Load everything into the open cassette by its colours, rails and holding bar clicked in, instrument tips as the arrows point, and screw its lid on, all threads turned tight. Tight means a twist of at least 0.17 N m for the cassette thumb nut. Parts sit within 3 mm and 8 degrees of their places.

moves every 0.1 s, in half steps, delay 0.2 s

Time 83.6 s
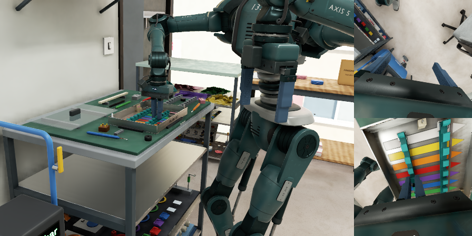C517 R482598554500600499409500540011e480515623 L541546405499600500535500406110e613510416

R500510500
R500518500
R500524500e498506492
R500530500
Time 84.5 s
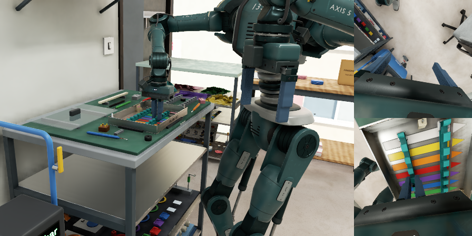C517 R483598554499600499409499540011e479515623 L541546405499600500535500406110e613510416

R500496500
hold
hold
R500498498500500500510
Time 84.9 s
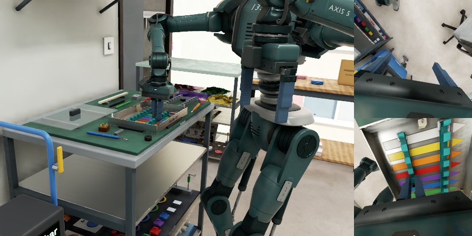C517 R483598554499600499409500540011e479515623 L541546405499600500535500406110e613510416

R500500498500500500508
hold
hold
hold
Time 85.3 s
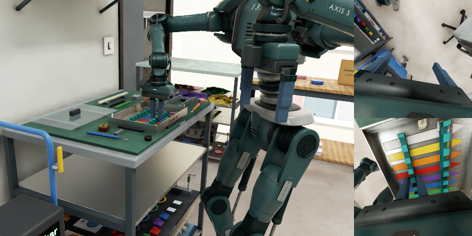C517 R482598553499600499409500540019e479515623 L541545405499600500535500406110e613510416

hold
R500486502
R500468502
R499446504500502500500
R498438511500506500500
R494452538500516500500
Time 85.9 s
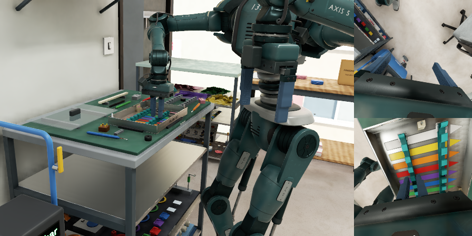C517 R483594554499600499409500541019e480512625 L541546405499600500535500406110e613510416

R491476568500528500500e529484567
R487494597500542500500e547490592
R485500614500548500500e565496604
R484502620500552498500e577498604
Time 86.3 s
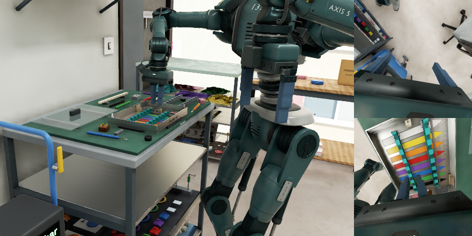C517 R481585564499600499416500554019e486508639 L541546405499600500535500406110e613510416

R485502622500552498500e587498595
R483500623502552500500
R483500623502552500500
R485502622502552500500
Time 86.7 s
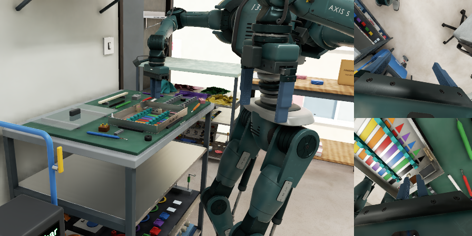C517 R478585590499600498443501582019e505508660 L541546405499600500535500406110e613510416

R485502622502550500500
R484500620500550500500
R482500621500552500500
R485500622502552500500
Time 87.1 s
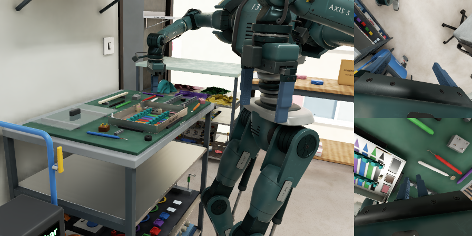C517 R475585616499600499478501598019e525508671 L541546405499600500535500406110e613510416

R484500620502552500500e554506512
R484502618500550500500e545510510
R485504614500548500500
R490516590502538498500
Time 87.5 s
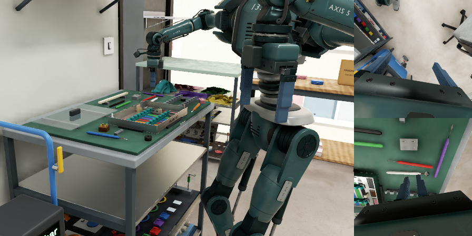C517 R472585646499600499522501598019e538509675 L541546405499600500535500406110e613510416

R492528563502528500500
R495536534
R499534513500504500500
R500522502
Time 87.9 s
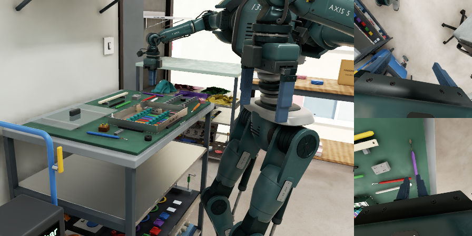C517 R470590660500600499542501591019e539509675 L541546405499600500535500406110e613510416

hold
hold
R500500498
hold
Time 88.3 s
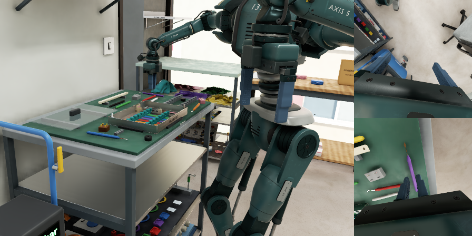C517 R470593661500600499542501591019e537509675 L541546405499600500535500406110e613510416

hold
R500500500
hold
R500502500
R500518500
R502534500
R500538500
R500532498
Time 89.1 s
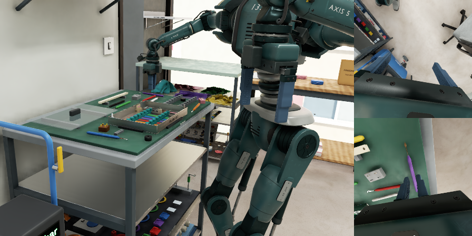C517 R470596661500600499542501591019e536509674 L541546405499600500535500406110e613510416

R500518498
hold
hold
R500500500500502500481
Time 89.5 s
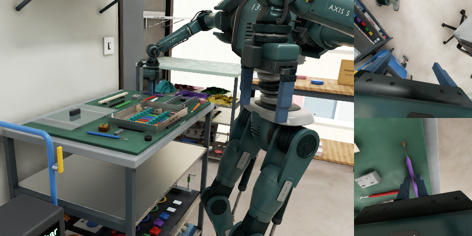C517 R470602660500600499542501591019e533509674 L541546405499600500535500406110e613510416

hold
hold
hold
hold
